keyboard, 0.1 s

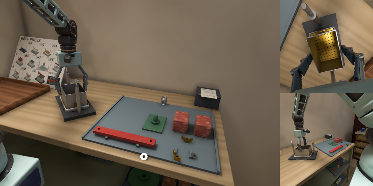R -306 348 800, 0 100 -1, -85 -1 -52, 106. Base. Camera 440, 2 40 92, 100 -5 0

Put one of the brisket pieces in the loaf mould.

> d6 r16 s4 e1
